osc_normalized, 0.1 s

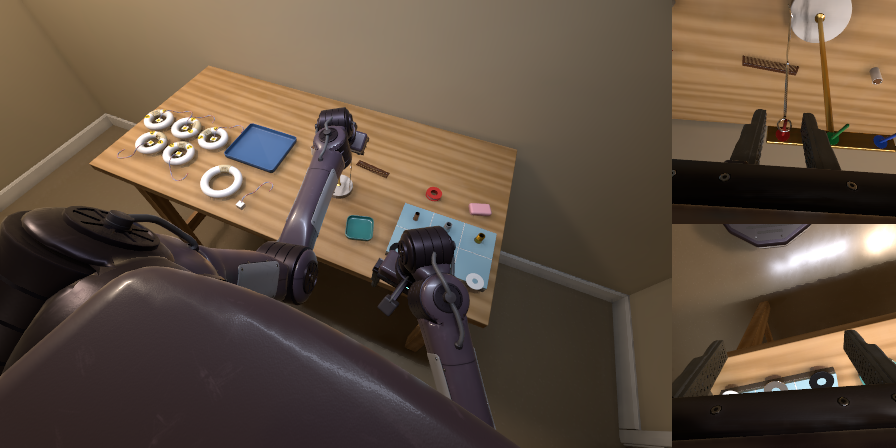R 372 49 225, 0 0 -100, 0 100 0, 110. L 687 369 230, 56 10 -82, -17 98 0, 32. Camera 114 41 843, 45 30 -84, 56 -83 0

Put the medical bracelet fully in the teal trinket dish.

[0.000, 0.000, 0.000, 0.000, 0.000, 0.000, -1.00, -0.003, -0.001, 0.004, 0.000, 0.000, 0.000, 0.48]
